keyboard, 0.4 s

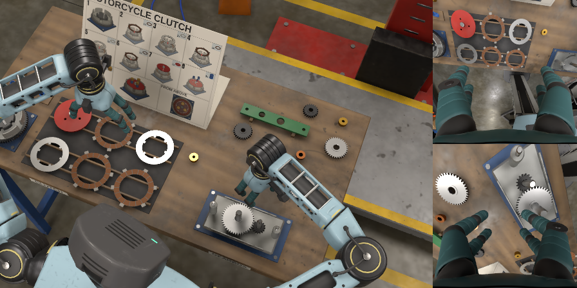R 125 1361 540, -1 100 -1, -79 -1 -61, 53, tips 18 -34 131, 19 34 131, -19 35 131, -19 -32 131. L -252 1159 646, 0 100 0, 96 0 -28, 112, tips 19 66 131, 19 -66 131, -19 -66 131, -19 66 131. Base. Camera 1466, 1 90 44, 100 -1 0

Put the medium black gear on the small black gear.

R> d58 f15 w58 e31 x30 thumb 0 8 -1 index 0 -12 -2 middle 0 -13 -2 ring 0 12 -3
